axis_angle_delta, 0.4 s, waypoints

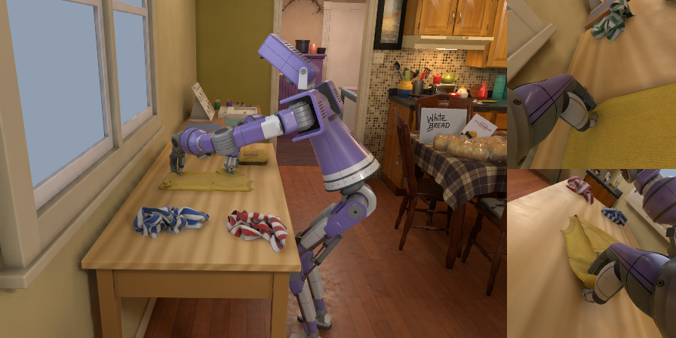R 444 -24 816, -1 8 -100, -11 99 8, 36, tips 16 23 123, 21 73 125, 4 75 125, -13 74 121. L 669 116 814, 3 -3 -100, -69 72 -4, 15, tips 15 -34 122, 21 -62 124, 4 -67 124, -12 -65 121. Base. Camera -322 1801 1450, 33 -90 -30, -94 -35 2

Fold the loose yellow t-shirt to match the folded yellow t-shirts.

right position: -0.1 0.6 -0.2; rotation: 0.82 0.36 0.44 0.2; gripper: 1.1; thumb: 0.1 1.6 -0.3; index: -0.1 -1.1 -0.2; middle: 0.0 -0.8 -0.1; ring: 0.0 -0.7 0.0
left position: -0.2 0.2 -0.3; rotation: -0.83 -0.47 -0.29 0.2; gripper: 0.0; thumb: 0.1 -1.0 -0.3; index: 0.0 0.7 -0.2; middle: 0.0 0.5 -0.1; ring: 0.0 0.4 0.0
